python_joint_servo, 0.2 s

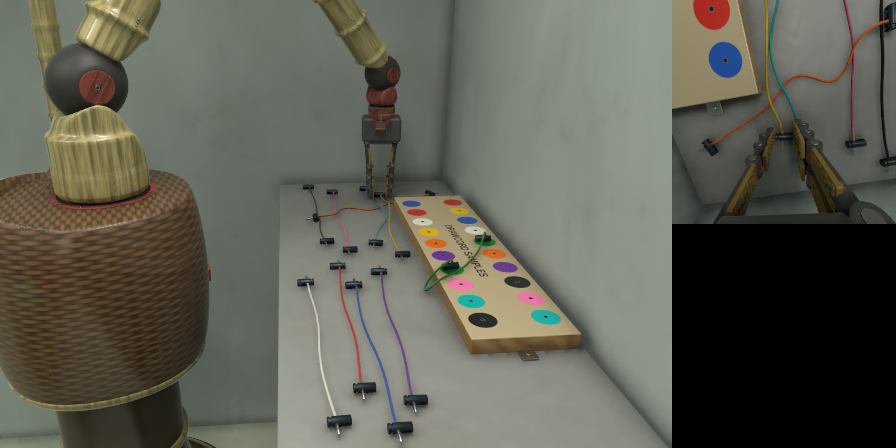R joints -14 34 26 79 0 39 -52, 659 152 26, 1 0 -100, -91 41 -1, 28. Torso joints 204. Base. Camera 56 -1056 475, 35 86 -37, 93 -37 0
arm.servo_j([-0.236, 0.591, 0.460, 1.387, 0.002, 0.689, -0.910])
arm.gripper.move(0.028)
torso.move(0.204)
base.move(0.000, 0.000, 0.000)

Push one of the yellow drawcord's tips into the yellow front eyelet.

arm.servo_j([-0.240, 0.595, 0.458, 1.383, -0.010, 0.698, -0.896])
arm.gripper.move(0.026)
